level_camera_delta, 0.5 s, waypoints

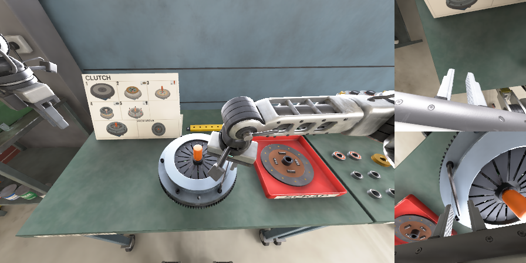R 89 357 215, 5 99 15, -94 0 34, 28. L -419 262 299, 0 100 0, 94 -1 -35, 24. Base. Head 0 45. Camera 495, 0 71 71, 100 0 0

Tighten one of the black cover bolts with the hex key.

R501500500500501500472 B500500500
